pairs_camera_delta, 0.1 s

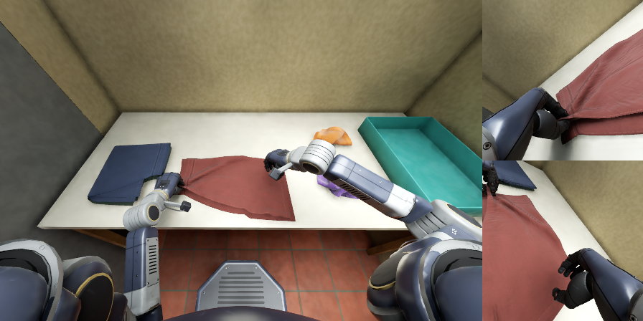R 121 48 623, 0 62 78, -47 -69 55, 31, tips 15 24 124, 21 70 125, 4 70 125, -12 71 122, -27 72 109. L -248 105 671, 0 30 95, -1 95 -30, 0, tips 16 -39 125, 21 -51 126, 5 -49 126, -12 -47 122, -28 -49 109. Base. Head 0 52. Camera 620, 0 -62 -79

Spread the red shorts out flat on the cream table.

R: position x=+0 y=+0 z=+0 grip=-1 thumb thumb_x=+0 thumb_y=+0 thumb_z=+0 index index_x=+0 index_y=+0 index_z=+0 middle middle_x=+0 middle_y=-1 middle_z=+0 ring ring_x=+0 ring_y=+0 ring_z=+0 little little_x=+0 little_y=+0 little_z=+0 | L: position x=-1 y=+5 z=-2 rotation rx=+3.9 ry=+0.0 rz=+0.0 thumb thumb_x=+4 thumb_y=-39 thumb_z=-21 index index_x=-3 index_y=+25 index_z=-12 middle middle_x=+0 middle_y=+13 middle_z=-7 ring ring_x=+0 ring_y=+0 ring_z=+0 little little_x=+0 little_y=+0 little_z=+0 | base forward=+0 left=+0 turn_left=+0.0
